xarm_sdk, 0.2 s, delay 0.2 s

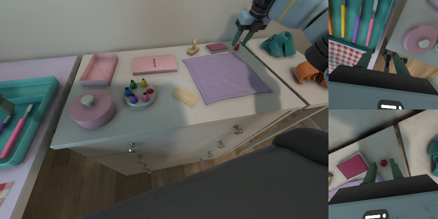R 680 -545 854, 18 -4 -98, -27 -96 -1, 37. L 454 260 957, 1 0 -100, 0 -100 0, 60. Base. Head -18 55. Camera 229 -22 1141, 55 -18 -82, -31 -95 0
right.set_servo_cartesian([680.3, -545.4, 853.7, -179.4, -10.4, -15.8])
right.set_gripper_position(290)
left.set_servo_cartesian([453.5, 260.1, 957.2, -179.8, -0.5, 0.2])
left.set_gripper_position(465)
base.move(0.0, 0.0, 0.0)
head.move(-18.0, 55.0)

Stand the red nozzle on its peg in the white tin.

right.set_servo_cartesian([680.6, -544.3, 843.4, -179.4, -10.5, -15.8])
